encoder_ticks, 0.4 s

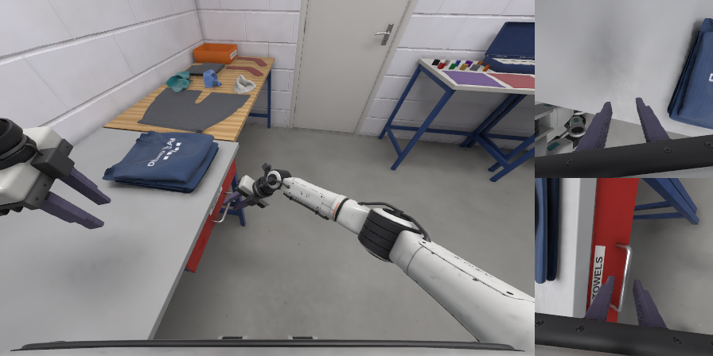R joints 52 2 -72 49 -94 43 37, 544 143 732, 13 69 -71, -12 -70 -70, 36. L joints 112 83 -97 127 97 -98 -31, 347 357 1002, 8 2 -100, 96 26 8, 46. Torso joints 359. Base. Head 0 48. Camera 149 0 1326, 67 0 -74, 0 -100 0
2640,2069,1231,2607,979,2537,2466,36,3317,2993,949,3495,3151,937,1700,46,359,0,0,2048,2048,2594

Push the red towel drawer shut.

2660,2200,1228,2802,963,2578,2567,46,3317,2992,949,3495,3151,936,1700,46,359,0,0,2048,2048,2594
